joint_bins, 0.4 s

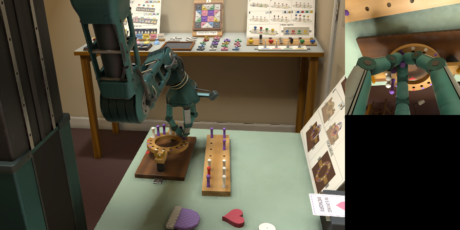R joints -86 7 92 -21 -65 -146, 143 398 82, 0 1 -100, -57 -82 0, 1, tips 0 -8 151, 7 4 151, -8 5 151. Torso joints 805. Base. Camera 336 -643 595, -19 90 -40, 98 19 -5

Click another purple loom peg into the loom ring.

128 128 133 128 124 127 2 128 113 137 148 139 143 109 139 142 128 128 128 128
